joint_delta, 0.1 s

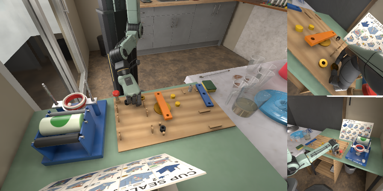R joints 49 -9 104 24 -64 -41, 418 -250 792, 3 -1 -100, 97 -22 3, 12, tips 23 34 129, 23 76 131, 8 54 76, -14 50 68. Torso joints 720. Camera 851 -519 1328, -57 44 -69, 62 79 -1

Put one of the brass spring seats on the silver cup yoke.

R501500543493460518488t500507497i501491497m500500500r500501499
